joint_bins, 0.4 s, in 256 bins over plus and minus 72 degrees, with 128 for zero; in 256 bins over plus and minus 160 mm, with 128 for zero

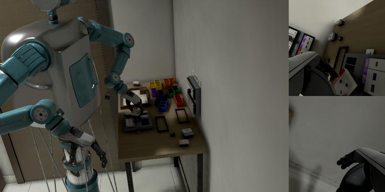R joints -47 46 40 144 47 -66 20, 276 -391 236, 0 0 -100, 100 0 0, 96, tips 15 -12 123, 21 106 124, 4 106 125. L joints 52 55 -117 130 -12 -81 88, 276 246 78, 6 29 -96, -98 22 0, 25, tips 14 -19 124, 14 -73 125, 7 -45 63. Torso joints 417. Base. Camera 683 -1116 841, -23 87 -43, 97 21 -8

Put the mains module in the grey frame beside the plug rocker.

128 128 128 128 128 128 128 255 128 128 128 128 128 128 128 128 128 111 119 140 129 139 92 158 26 128 128 128 128 128 128 128 128 128 127 128 128 128
